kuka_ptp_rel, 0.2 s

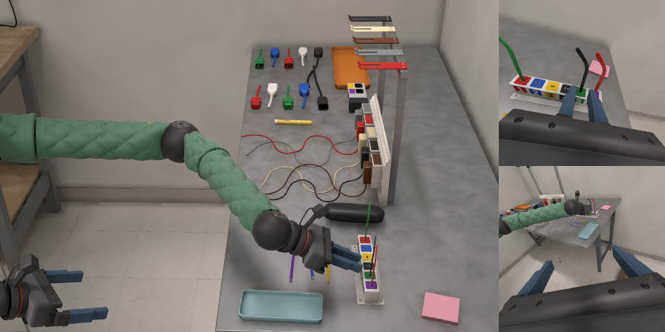R joints 49 54 -21 126 -96 64 3, 706 -219 232, 56 72 -41, 80 -60 2, 110. L joints 83 29 -81 75 -158 67 -106, 1123 197 77, 87 26 -43, 28 -96 0, 22. Torso joints 447. Base. Camera 1311 -962 1088, -30 79 -54, 94 34 -3

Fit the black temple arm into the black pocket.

L: PTP_REL {A1 0.29, A2 -1.57, A3 -0.61, A4 -4.74, A5 0.51, A6 -2.98, A7 -0.87}
